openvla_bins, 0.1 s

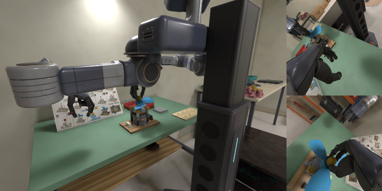R -27 10 795, 2 97 24, -81 16 -56, 16, tips 14 29 124, 26 61 125, 3 59 124, -10 43 56, -22 42 51. L -281 84 618, 1 97 26, -96 9 -27, 40, tips 15 -19 124, 24 -74 125, 7 -74 125, -10 -40 66, -22 -39 59. Base. Camera 388, -2 -97 -26

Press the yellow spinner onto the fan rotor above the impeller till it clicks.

128 130 129 128 128 128 0 129 129 128 128 127 128 128 128 128 128 128 128 128 128 128 128 128 128 128 128 128 106 128 128 128 128 128 128 128 128 128 128 128 128 128 128 128 128 128 128
